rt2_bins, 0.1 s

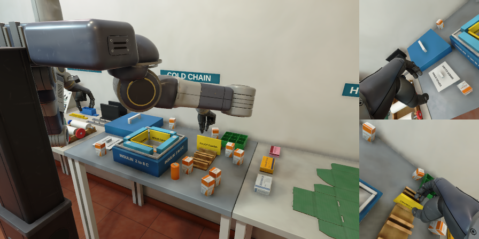R 617 -186 148, 0 0 -100, 100 -1 0, 21, tips 15 29 124, 23 65 125, 7 65 125, -10 40 66, -22 39 59. L 383 389 252, 0 0 -100, -100 0 0, 48, tips 15 -15 124, 23 -78 125, 6 -78 125, -10 -40 66, -21 -39 60. Base. Camera -312 -538 589, 82 44 -36, 47 -88 0

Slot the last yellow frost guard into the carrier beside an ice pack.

0 133 122 126 128 128 128 198 128 128 128 128 128 128 128 128 128 128 128 128 128 128 128 128 128 128 128 128 128 127 128 128 128 128 128 128 128 128 128 128 128 128 128 128 128 128 128 128
